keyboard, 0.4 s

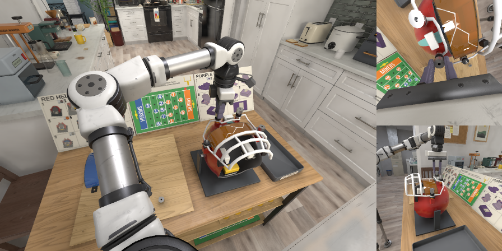R 118 378 477, 0 100 0, 8 0 -100, 24. Base. Head -25 43. Camera 700, 0 68 73, 100 0 0

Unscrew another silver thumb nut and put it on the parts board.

> a1 q50 x23
